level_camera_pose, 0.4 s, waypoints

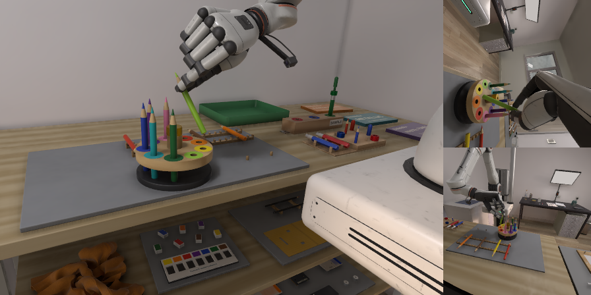R -67 91 598, -73 68 -7, -16 -26 -95, 0, tips 21 52 176, 23 79 178, 10 64 89, -15 61 80, -31 59 73. Base. Camera 273, 2 35 94, 100 -4 0
R483523400427568493484474405000t500500500i500500500m500500500r500500500l500500500 B500500500

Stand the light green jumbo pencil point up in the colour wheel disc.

R489519384410538478519489402000t501513496i502487496l501500501
